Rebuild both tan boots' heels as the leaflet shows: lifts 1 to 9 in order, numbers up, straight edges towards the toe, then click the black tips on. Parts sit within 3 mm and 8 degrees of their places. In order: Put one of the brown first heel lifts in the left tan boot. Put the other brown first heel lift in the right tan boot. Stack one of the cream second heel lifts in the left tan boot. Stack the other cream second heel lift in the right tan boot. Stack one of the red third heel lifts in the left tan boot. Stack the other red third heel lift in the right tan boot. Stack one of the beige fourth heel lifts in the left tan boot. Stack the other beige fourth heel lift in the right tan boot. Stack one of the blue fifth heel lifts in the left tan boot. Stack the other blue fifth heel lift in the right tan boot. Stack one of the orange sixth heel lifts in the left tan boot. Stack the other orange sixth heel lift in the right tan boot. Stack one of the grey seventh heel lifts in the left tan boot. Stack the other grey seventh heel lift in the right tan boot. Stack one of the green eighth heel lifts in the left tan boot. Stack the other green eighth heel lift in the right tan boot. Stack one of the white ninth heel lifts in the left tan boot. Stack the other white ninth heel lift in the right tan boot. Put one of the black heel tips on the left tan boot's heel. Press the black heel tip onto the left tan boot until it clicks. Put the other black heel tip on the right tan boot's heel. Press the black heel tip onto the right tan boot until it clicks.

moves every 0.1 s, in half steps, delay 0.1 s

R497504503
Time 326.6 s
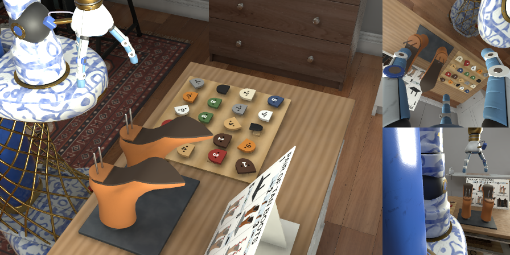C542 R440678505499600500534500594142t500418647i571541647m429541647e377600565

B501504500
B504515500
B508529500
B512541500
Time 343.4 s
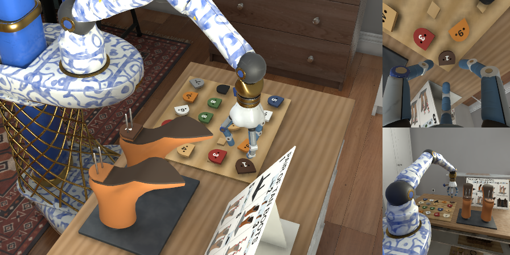C542 R529753512499600500596501473059t500463646i532518646m467519647e470657569

R496534501
R496518501
R496510501
hold
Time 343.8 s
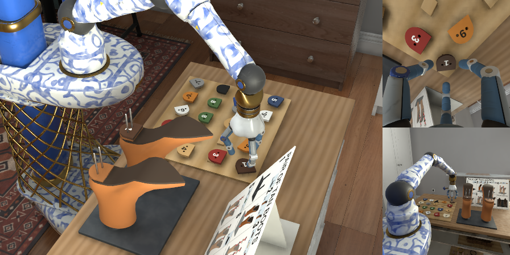C542 R529760512500600500596500473059t500463646i532518646m467519647e472661567

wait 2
Rt500497501i502502501m498501501
Rt500487504i511507503m489506503
Rt500472504i525515503m476514503
Rt500466501i533519500m468519500
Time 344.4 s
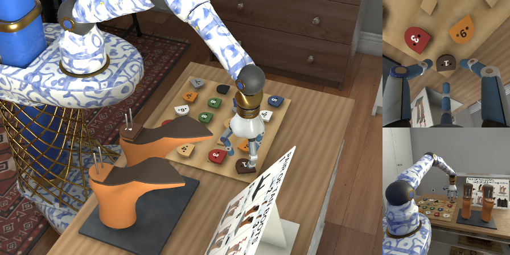C542 R529761512500600500596500473067t500458648i536521648m464521648e472661567

Rt500471497i527516497m473516497
Rt500482496
Rt500492497
Ri502501499
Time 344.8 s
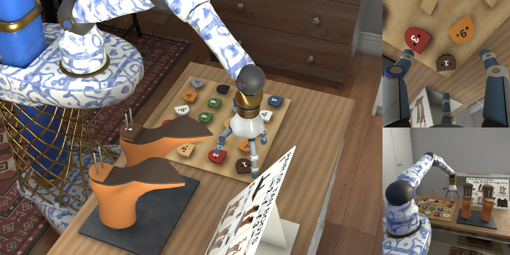C542 R529760512500600500596500473142t500419647i570541647m430541647e472661567

hold
R495500502500502500500t500510500i496497500m504497500
R496502501t500513500i491494500m509494500
R497504501t500512500i491494500m509495500
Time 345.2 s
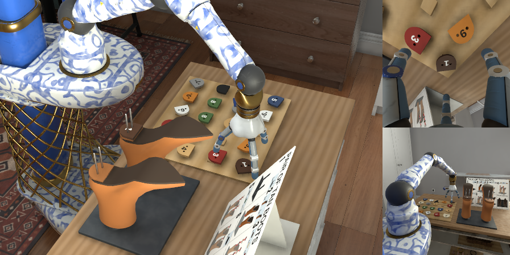C542 R529760512500600500596500473142t500421647i569540647m431540647e472661567

R497506501501500503500t500507500i491495499m508495499
R497506501501502504500t500505500i491495499m508495499
R496506501501502504500t500504500i491495500m509495500
R497504501502502505500t500505500i490494500m510495500
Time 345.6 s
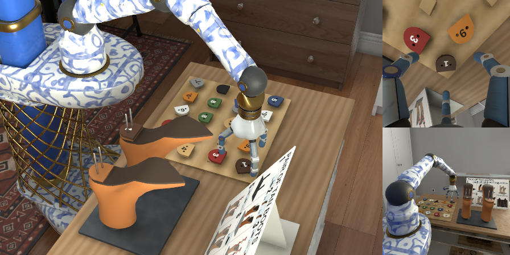C542 R529762512497600501596503472113t500435647i555532647m444532647e473664567

R497506501502504505500t500506500i489494500m510495500
R496508501502504507500t500507500i490494500m509495500
R495504502502504507500t500508500i490494499m510494500
R493504502502504505500t500508499i490494494m510494496
